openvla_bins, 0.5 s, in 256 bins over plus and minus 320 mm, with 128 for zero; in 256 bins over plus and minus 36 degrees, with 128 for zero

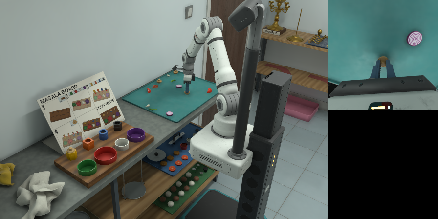R 149 -126 2160, -1 86 52, 12 -51 85, 15. Base. Camera 1043, 1 -86 -52

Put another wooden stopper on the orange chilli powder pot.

124 122 119 128 128 128 20 128 128 128
